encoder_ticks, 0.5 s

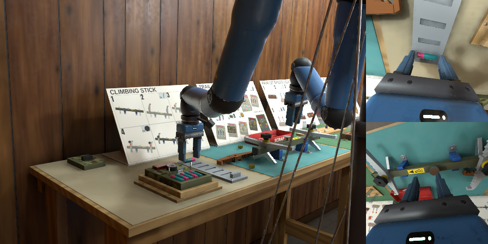R joints 35 -1 122 0 -111 -35, 378 -425 965, 15 -10 -98, 2 99 -10, 42. L joints -26 28 63 0 -91 25, 547 -13 853, 0 0 -100, 1 100 0, 61. Torso joints 749. Base. Camera -431 922 1226, 72 -67 -18, -67 -74 2
2448,2041,3437,2049,784,1655,42,1751,2365,2763,2048,1015,2336,61,749,0,0,2048

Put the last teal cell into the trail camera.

2447,2042,3436,2048,784,1655,42,1751,2368,2749,2048,1025,2334,47,749,0,0,2048
